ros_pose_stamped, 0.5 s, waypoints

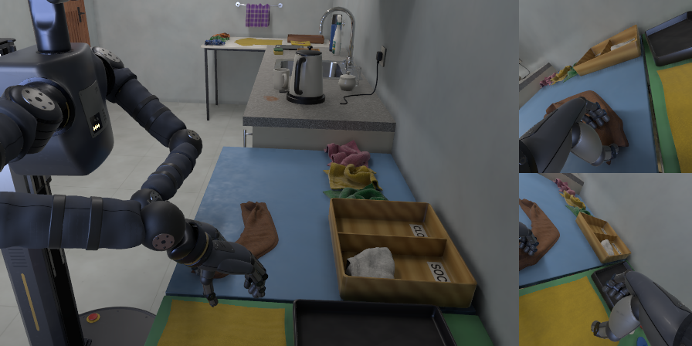R 470 -408 143, 7 4 -100, 88 46 8, 56, tips 15 11 124, 21 82 125, 4 82 125, -12 82 121, -27 85 109. L 406 -177 23, 17 -9 -98, -89 -44 -12, 42, tips 15 -18 124, 21 -75 125, 4 -75 125, -13 -76 121, -28 -78 109. Base. Camera 500 -1004 670, 2 90 -43, 100 -2 2
right_pose: {position: {x: 0.4700, y: -0.4082, z: 0.1434}, orientation: {x: 0.516, y: 0.856, z: 0.035, w: 0.022}}
right_gripper: {position: 0.0558}
right_thumb: {thumb_x: 0.0148, thumb_y: 0.0114, thumb_z: 0.1244}
right_index: {index_x: 0.0210, index_y: 0.0822, index_z: 0.1253}
right_middle: {middle_x: 0.0036, middle_y: 0.0823, middle_z: 0.1250}
right_ring: {ring_x: -0.0124, ring_y: 0.0824, ring_z: 0.1213}
right_little: {little_x: -0.0275, little_y: 0.0852, little_z: 0.1094}
left_pose: {position: {x: 0.4061, y: -0.1775, z: 0.0226}, orientation: {x: -0.844, y: 0.528, z: -0.097, w: 0.010}}
left_gripper: {position: 0.0423}
left_thumb: {thumb_x: 0.0152, thumb_y: -0.0181, thumb_z: 0.1245}
left_index: {index_x: 0.0211, index_y: -0.0753, index_z: 0.1251}
left_middle: {middle_x: 0.0040, middle_y: -0.0755, middle_z: 0.1252}
left_ring: {ring_x: -0.0127, ring_y: -0.0764, ring_z: 0.1213}
left_little: {little_x: -0.0276, little_y: -0.0783, little_z: 0.1094}
base: {forward: 0.0000, left: 0.0000, turn_left: 0.000}

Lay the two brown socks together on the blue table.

right_pose: {position: {x: 0.4709, y: -0.4084, z: 0.1440}, orientation: {x: 0.512, y: 0.858, z: 0.036, w: 0.023}}
right_gripper: {position: 0.0563}
right_thumb: {thumb_x: 0.0148, thumb_y: 0.0108, thumb_z: 0.1245}
right_index: {index_x: 0.0210, index_y: 0.0824, index_z: 0.1253}
right_middle: {middle_x: 0.0036, middle_y: 0.0817, middle_z: 0.1250}
right_ring: {ring_x: -0.0123, ring_y: 0.0817, ring_z: 0.1213}
right_little: {little_x: -0.0273, little_y: 0.0843, little_z: 0.1094}
left_pose: {position: {x: 0.4056, y: -0.1786, z: 0.0197}, orientation: {x: -0.844, y: 0.527, z: -0.097, w: 0.010}}
left_gripper: {position: 0.0424}
left_thumb: {thumb_x: 0.0150, thumb_y: -0.0179, thumb_z: 0.1244}
left_index: {index_x: 0.0211, index_y: -0.0752, index_z: 0.1251}
left_middle: {middle_x: 0.0040, middle_y: -0.0754, middle_z: 0.1252}
left_ring: {ring_x: -0.0126, ring_y: -0.0765, ring_z: 0.1215}
left_little: {little_x: -0.0275, little_y: -0.0781, little_z: 0.1094}
base: {forward: 0.0001, left: 0.0000, turn_left: 0.000}
